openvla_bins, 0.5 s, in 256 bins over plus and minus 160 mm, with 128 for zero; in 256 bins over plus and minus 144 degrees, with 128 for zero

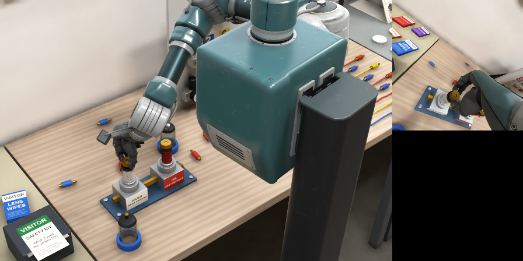R -166 71 1489, 0 78 63, -52 -54 66, 18, tips 15 30 124, 24 64 126, 6 62 125, -10 40 65, -21 39 60. Base. Camera 1136, 1 -78 -63

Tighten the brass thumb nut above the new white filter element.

127 129 128 128 165 158 4 129 137 123 128 124 126 128 123 126 128 128 126 128 128 126 128 128 128
